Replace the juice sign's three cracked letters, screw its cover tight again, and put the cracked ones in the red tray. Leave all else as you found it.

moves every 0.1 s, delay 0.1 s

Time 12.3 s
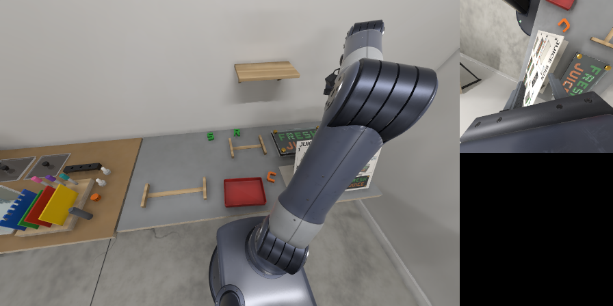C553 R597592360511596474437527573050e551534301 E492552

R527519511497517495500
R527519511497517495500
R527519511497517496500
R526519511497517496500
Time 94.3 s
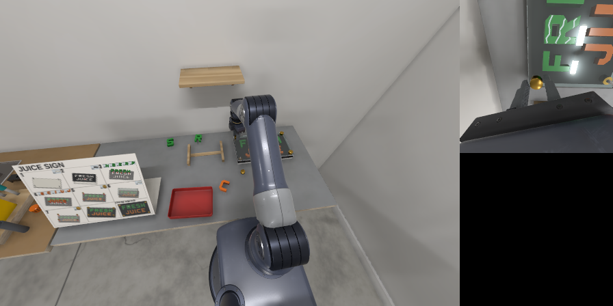C552 R510670416500600500522500402032e521568345 E492552

R501499500500555501500
R501499500500555500500
R500499499500555500500
R500499499500556500500
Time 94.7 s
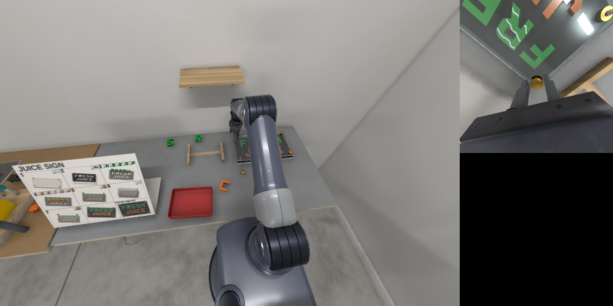C552 R510670416500600500442500418032e521568345 E492552

R501499499500555500500
R501500499500555500500
R500500499500555500500
R500499499501555500500
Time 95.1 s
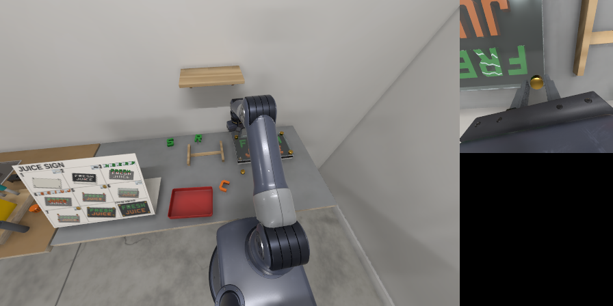C552 R510670416500600500401500489032e521568345 E492552

R501499499501555500500
R501499499500555500500
R501499499500554501500
R500499499501555501500
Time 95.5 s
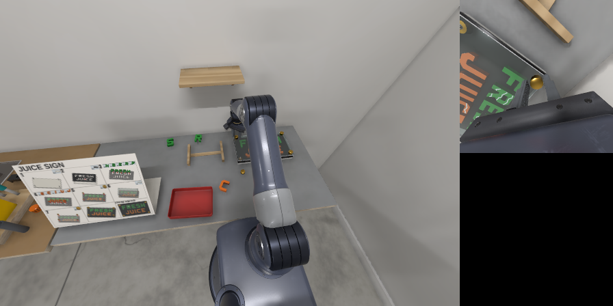C552 R510670416500600500425500566032e521568345 E492552

R500499499500556500500
R500499500500556500500
R501499500500555500500
R501499499500555500500
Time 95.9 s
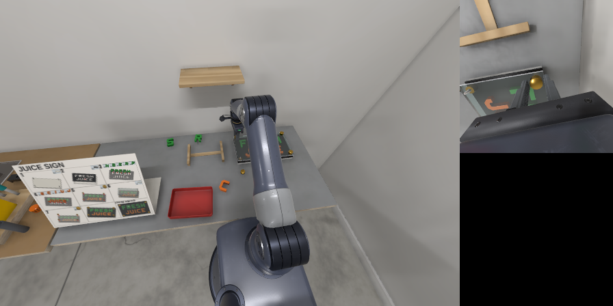C552 R510670416500600500499500600032e521568345 E492552

R501499499501555500500
R500500498501555500500
R500499499500555500500
R500499500500551500500
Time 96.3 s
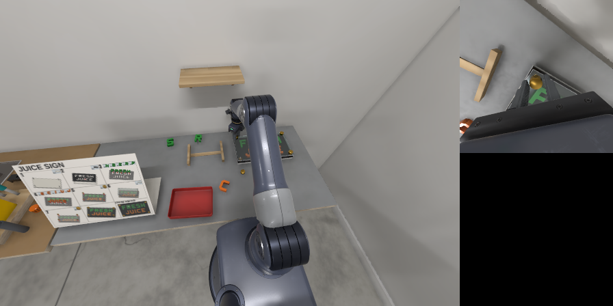C552 R510670416500600500574500568032e521568345 E492552

R501499499500532500500
hold
hold
R500499500501500500486
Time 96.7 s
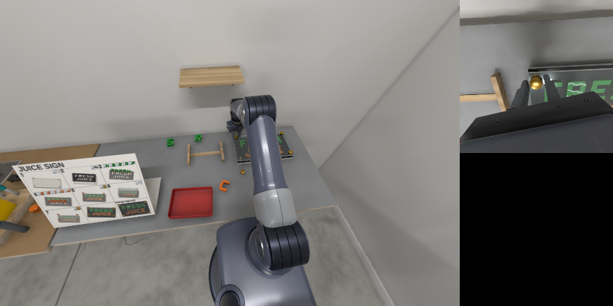C552 R510670416500600499594500535032e521568345 E492552

hold
R501499499
hold
hold
hold
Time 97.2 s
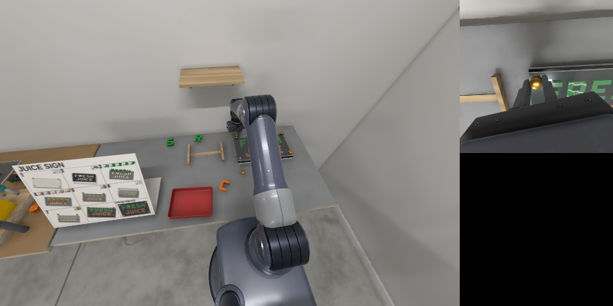C552 R510670416500600500594500534025e521568344 E492552

R501499499500477500490
R501499499500454500500
R501499499500447500500
R501499499500447500500
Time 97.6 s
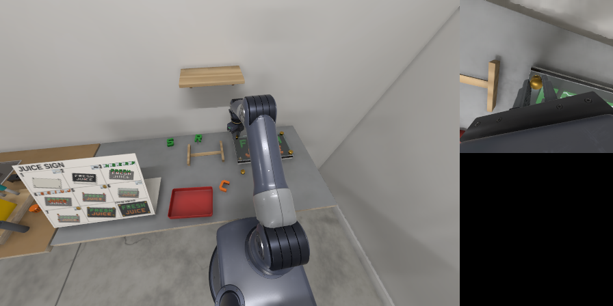C552 R510670416500600500563500578025e521568344 E492552

R501499499500445500500
R501499499500446500500
R501499499500446499500
R501499499500446499500
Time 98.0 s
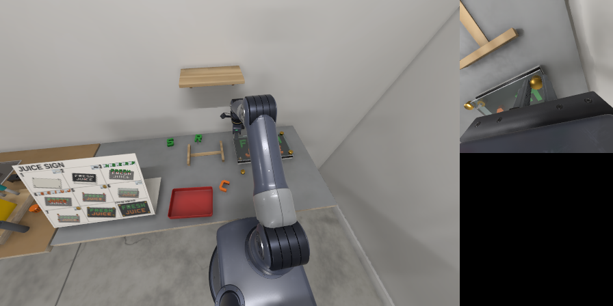C552 R510670416500600500486500599025e521568344 E492552

R501499499500446500500
R501499499500446500500
R501499499500446499500
R501499499500446499500
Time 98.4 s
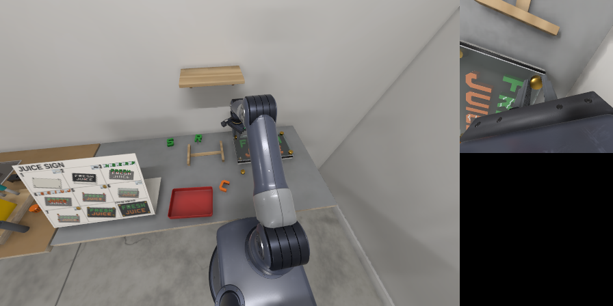C552 R510670416500600500418500558025e521568344 E492552

R501499499500445499500
R501499499500447499500
R501499500500447499500
R501499500500446499500
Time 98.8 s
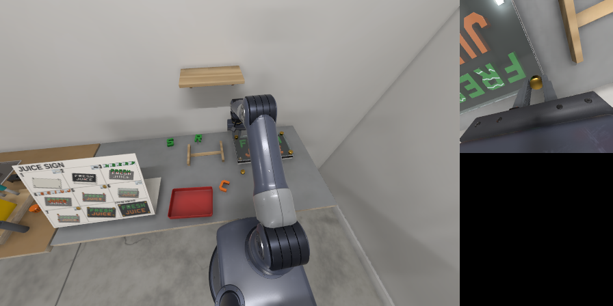C552 R510670416499600500402499480025e521568344 E492552

R501499500500445499500
R501499500500446499500
R501499499500446499500
R501499499501446499500
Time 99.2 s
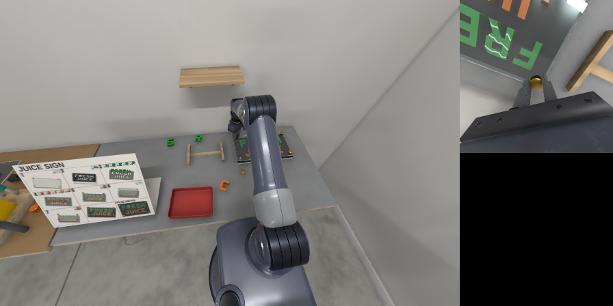C552 R510670416500600500449499414025e521568345 E492552

R501499499501446500500
R501499499500446500500
R501499499500446500500
R501499499501450500500
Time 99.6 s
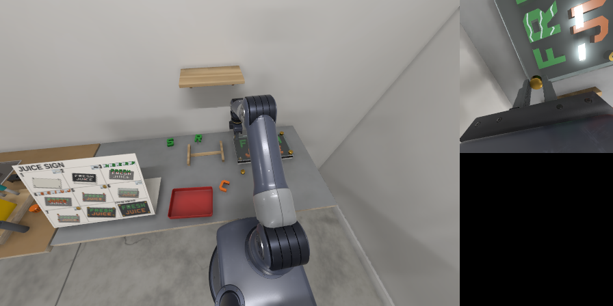C552 R510670416500600499528500404025e521568345 E492552

R501499499501469500500
hold
R501499499500498500500
hold
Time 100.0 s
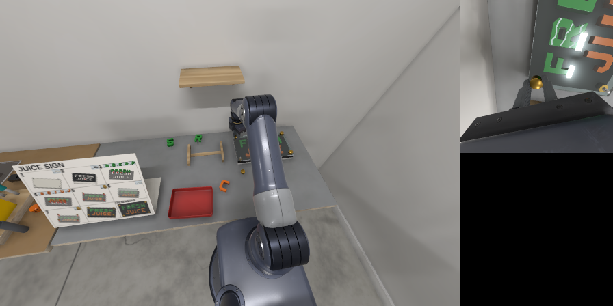C552 R510670416500600500554500416025e521568344 E492552

hold
hold
R501497499
R501495499
R501494499
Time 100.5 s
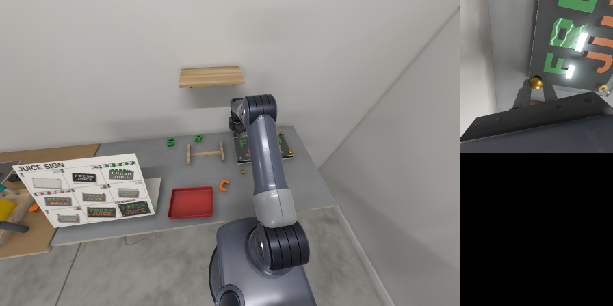C552 R510669416500600500554500416025e521567344 E492552

R500495500
R500497500
hold
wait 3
R503497493500505500500
